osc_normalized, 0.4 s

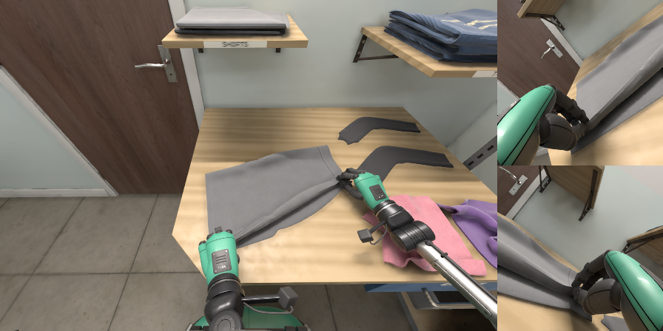R 502 -303 828, 71 21 -68, 65 20 74, 0, tips 16 47 122, 21 58 126, 4 55 125, -12 51 122, -27 53 109. L 303 56 830, 45 11 -89, -86 -22 -46, 0, tips 12 -47 121, 22 -54 126, 3 -56 126, -12 -48 121, -28 -49 110. Base. Head 0 42. Camera 127 0 1319, 67 0 -74, 0 -100 0

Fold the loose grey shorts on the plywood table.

[-0.007, 0.001, -0.005, 0.004, -0.011, -0.002, 1.00, 0.000, 0.000, 0.000, 0.000, 0.000, 0.000, 0.000, 0.000, 0.000, 0.000, 0.000, 0.000, 0.000, 0.000, 0.000, -0.006, -0.003, -0.003, 0.000, -0.009, 0.000, 0.99, 0.000, 0.000, 0.000, 0.000, 0.000, 0.000, 0.000, 0.000, 0.000, 0.000, 0.000, 0.000, 0.000, 0.000, 0.000, 0.000, 0.000, 0.000, 0.000, 0.000]
